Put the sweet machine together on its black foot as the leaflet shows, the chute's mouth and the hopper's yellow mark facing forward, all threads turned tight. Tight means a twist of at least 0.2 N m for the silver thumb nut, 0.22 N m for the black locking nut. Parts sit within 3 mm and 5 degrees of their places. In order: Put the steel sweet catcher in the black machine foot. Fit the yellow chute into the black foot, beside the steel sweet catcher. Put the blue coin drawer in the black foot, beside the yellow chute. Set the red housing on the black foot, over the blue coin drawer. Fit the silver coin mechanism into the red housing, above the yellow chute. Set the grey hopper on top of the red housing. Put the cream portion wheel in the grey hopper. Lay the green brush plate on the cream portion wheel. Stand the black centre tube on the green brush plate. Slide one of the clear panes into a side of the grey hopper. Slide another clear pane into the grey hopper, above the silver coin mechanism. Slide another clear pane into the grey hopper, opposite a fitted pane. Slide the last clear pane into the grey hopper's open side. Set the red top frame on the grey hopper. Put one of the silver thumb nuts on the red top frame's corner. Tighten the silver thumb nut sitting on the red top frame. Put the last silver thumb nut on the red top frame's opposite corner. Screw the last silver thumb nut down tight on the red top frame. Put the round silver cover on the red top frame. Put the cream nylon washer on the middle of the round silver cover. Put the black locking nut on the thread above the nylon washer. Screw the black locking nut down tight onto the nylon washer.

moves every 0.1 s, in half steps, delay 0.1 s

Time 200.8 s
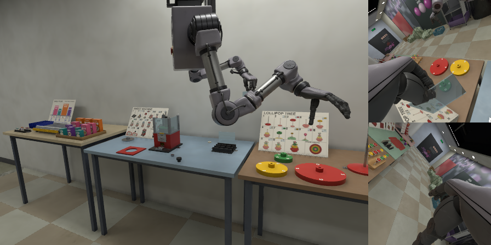C511 R635543455508592462575469441096t515488623i526605624m505606625r484606622l460602603e539536462 L609527629503600492451508587000t515458624i521446625m505446625r488457556l472460551e519494665

B484507511
B475510518
B466514524
B458517530
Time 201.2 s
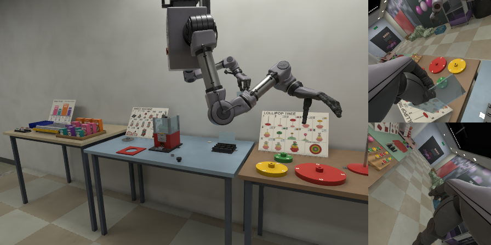C511 R628543466510592462578469446096t515488623i526605624m505606625r484606622l460602603e533536466 L591527638503600492446508584000t515458624i521446625m505446625r488457556l472460551e503494668

B452520534
B446521538
B441523541
B437524544
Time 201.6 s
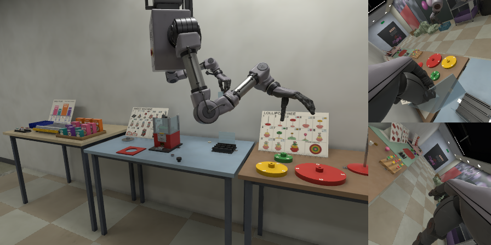C511 R613543484514592464583470454096t515488623i526605624m505606625r484606622l460602603e517536476 L559527652504600492438508578000t515458624i521446625m505446625r488457556l472460551e465494674

B436525546
B434525547
B435525546
B436525545
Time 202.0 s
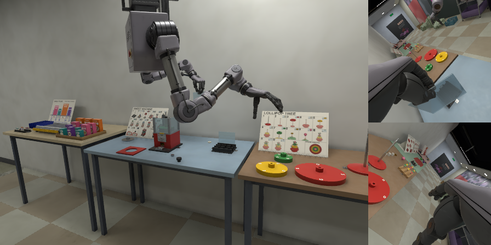C511 R587543509519592466589469467096t515488623i526605624m505606625r484606622l460602603e496536486 L508527666505600493427509568000t515458624i521446625m505446625r488457556l472460551e417494674

B438524544
B441522542
B447520538
B454519533
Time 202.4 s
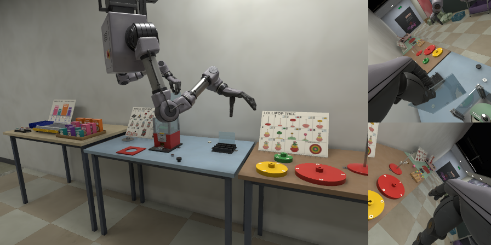C511 R566543524522592468592470477096t515488623i526605624m505606625r484606622l460602603e476536491 L471527672506600494420509559000t515458624i521446625m505446625r488457556l472460551e374494669

B461516528
B468513522
B476510517
B485506511
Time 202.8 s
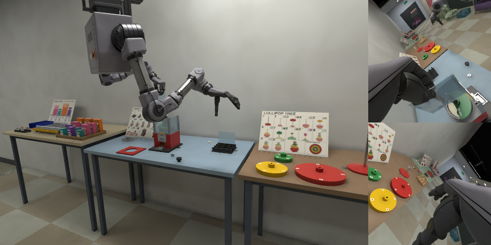C511 R551544532525592470594470484096t515488623i526605624m505606625r484606622l460602603e464536494 L446527673506600494416508554000t515458624i521446625m505446625r488457556l472460551e350494663

B494503505
hold
hold
hold
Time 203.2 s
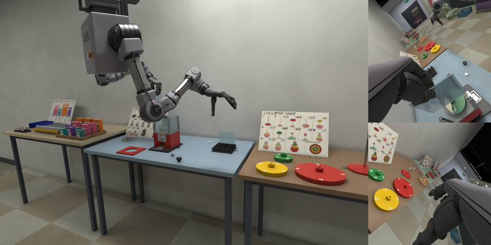C511 R550543534525592470594469484096t515488623i526605624m505606625r484606622l460602603e463536494 L444527674506600494416508553000t515458624i521446625m505446625r488457556l472460551e347494663

hold
hold
L506520503
L509542505500498500500
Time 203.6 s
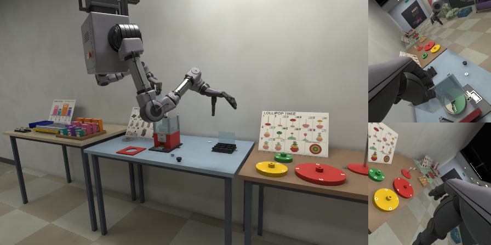C511 R550543534525592470594470484096t515488623i526605624m505606625r484606622l460602603e463536494 L444529674506600494416508553000t515458624i521446625m505446625r488457556l472460551e348496662

L510548503
L502542502
L500524500
hold
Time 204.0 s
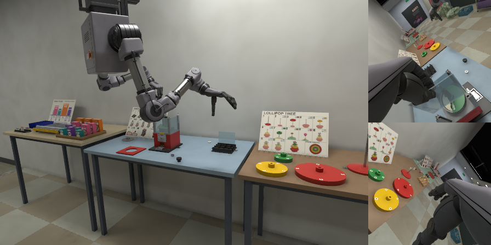C511 R550543534525592470594470484096t515488623i526605624m505606625r484606622l460602603e463536494 L445537674506600494415509552000t515458624i521446625m505446625r488457556l472460551e351504658

hold
hold
hold
L500508502504492503500
L500518502505484505500
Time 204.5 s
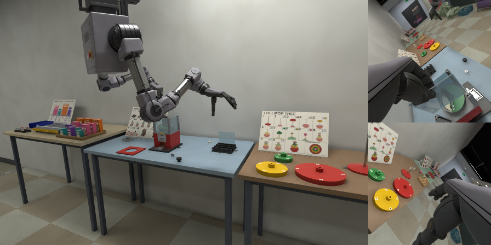C511 R550543534525592470594470484096t515488623i526605624m505606625r484606622l460602603e463536494 L445538675505600496413506549000t515458624i521446625m505446625r488457556l472460551e351505657

L500524500
L500522500
L500514500500498500500
hold
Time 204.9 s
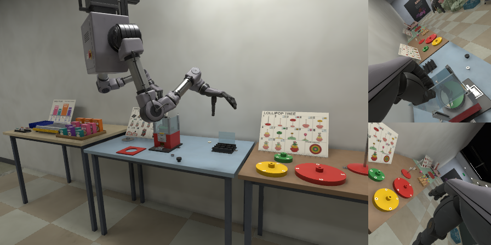C511 R550543534525592470594470484096t515488623i526605624m505606625r484606622l460602603e463536494 L445542675505600497411505546000t515458624i521446625m505446625r488457556l472460551e351507655

hold
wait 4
L500502500
L500506500
L500510500
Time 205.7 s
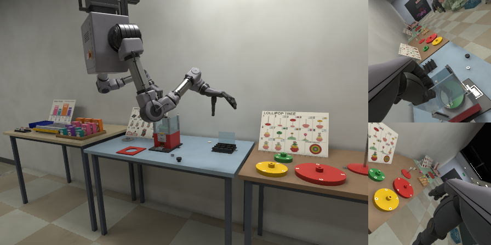C511 R550543534525592470594470484096t515488623i526605624m505606625r484606622l460602603e463536494 L445542675505600497411506546000t515458624i521446625m505446625r488457556l472460551e351508654

L500510500
L500510500
L500510500
L500510500
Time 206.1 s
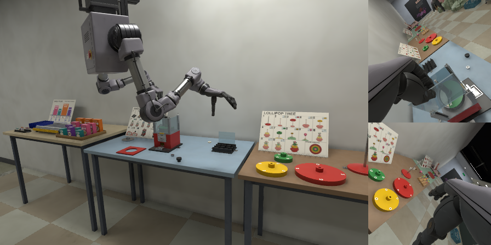C511 R550543534525592470594470484096t515488623i526605624m505606625r484606622l460602603e463536494 L445545675505600497411506546000t515458624i521446625m505446625r488457556l472460551e351509653

L500510500
L500506500
hold
hold
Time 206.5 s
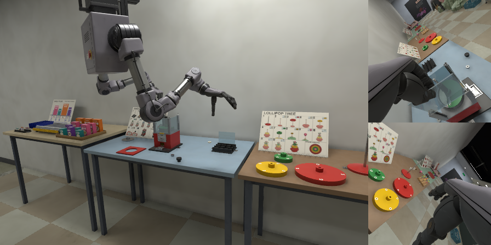C511 R550543534525592470594470484096t515488623i526605624m505606625r484606622l460602603e463536494 L445546674505600497411506545000t515458624i521446625m505446625r488457556l472460551e352510652

L500524500
L500548500t504478490i499514494m500509495
L500564498
L500566500
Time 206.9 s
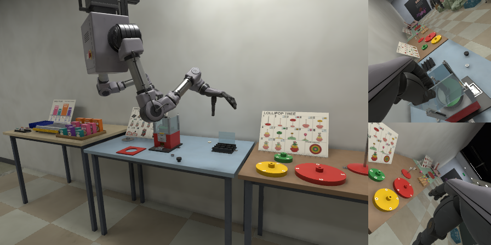C511 R550543534525592470594469484096t515488623i526605624m505606625r484606622l460602603e463536494 L445555674505600497411506546000t515458624i521446625m505446625r488457556l472460551e354515648

L500570500
L500568500
L500560500
L500548500
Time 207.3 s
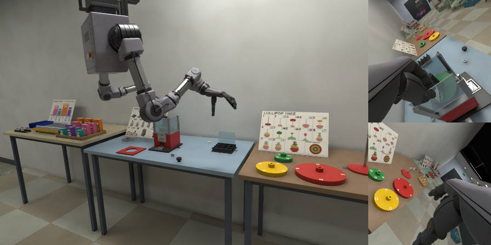C511 R550543534525592470594469484096t515488623i526605624m505606625r484606622l460602603e463536494 L445568674505600496411506546000t515458624i521446625m505446625r488457556l472460551e358522641

L500526500
L500508500500500502500
hold
hold
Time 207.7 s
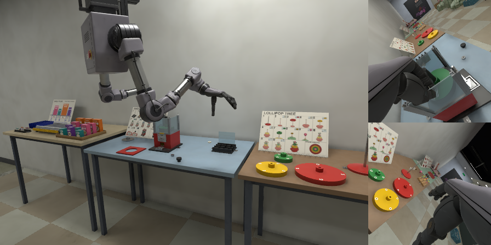C511 R550543534525592470594469484096t515488623i526605624m505606625r484606622l460602603e463536494 L445572674504600496411505546000t515458624i521446625m505446625r488457556l472460551e360523640

Lt503483494i499511496m500507497
L500502500t501494498i500504499m500502499
Lt500501500i500499500m500499500
hold
Lm500499500
Lt500501500i500499500m500499500
